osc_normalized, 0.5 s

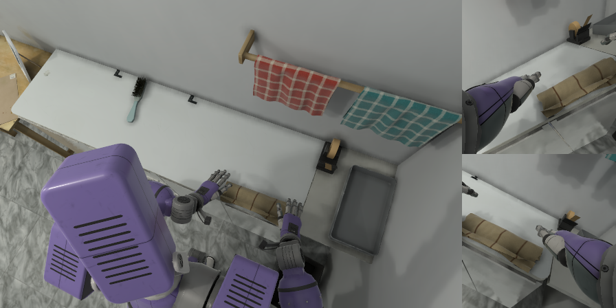R 313 -220 856, 0 18 -98, 100 -1 0, 26, tips 59 103 74, 26 140 101, 4 147 108, -17 142 100. L 316 41 857, 0 -17 -99, -100 1 0, 30, tips 56 -104 74, 27 -143 97, 4 -153 102, -18 -144 98. Base. Camera 144 -190 1965, 30 21 -93, 39 -92 -8

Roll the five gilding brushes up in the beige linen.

[-0.015, 0.048, -0.030, -0.065, -0.106, 0.027, 0.39, -0.014, 0.011, 0.003, 0.000, 0.000, 0.000, 0.000, 0.021, -0.024, -0.005, 0.011, -0.009, -0.011, -0.066, -0.029, 0.054, -0.106, -0.038, 0.39, 0.000, 0.000, 0.000, 0.000, 0.000, 0.000, 0.000, 0.000, 0.000, 0.000, 0.000, 0.000, 0.000, 0.000, 0.000]
